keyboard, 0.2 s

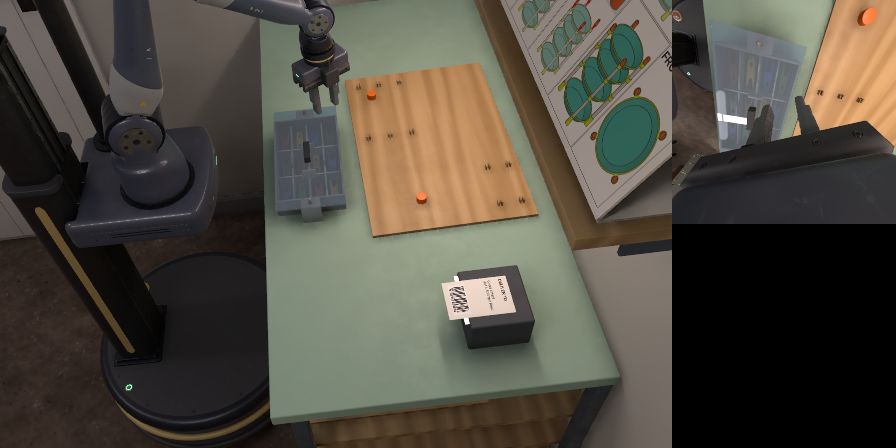R -99 955 1114, 2 100 1, 83 -2 56, 33. Base. Camera 1922, -6 77 63, 100 8 0

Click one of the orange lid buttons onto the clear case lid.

> d18 r1 w28 q11
